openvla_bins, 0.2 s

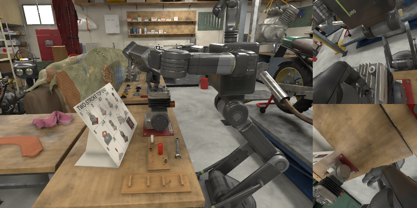R -9 -216 1343, 24 31 -92, 0 95 32, 66, tips 15 6 124, 24 87 125, 6 88 126, -10 40 66, -21 39 59. L -16 -81 992, 2 94 34, -84 20 -51, 1, tips 14 -35 124, 16 -58 126, 7 -45 63, -10 -42 56, -22 -42 51. Base. Camera 499, -2 -94 -33

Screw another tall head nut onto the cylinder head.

128 128 128 128 128 128 176 128 128 128 128 128 128 128 128 128 128 128 128 128 128 128 128 127 129 130 207 156 0 128 128 128 128 128 128 128 128 128 128 128 128 128 128 128 128 128 128
